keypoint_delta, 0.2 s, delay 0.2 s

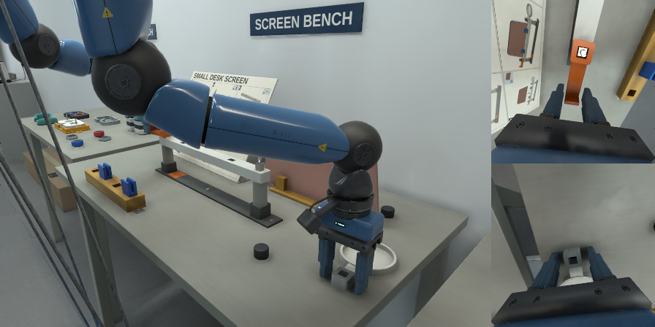R 153 372 483, 0 100 0, -73 0 69, 53. L -296 254 1078, 0 100 0, -75 0 -67, 36. Base. Camera 387, -1 33 94, 100 2 0

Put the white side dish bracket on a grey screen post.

R500500500462499537539500464 L500500500488500489513500511 B500500500
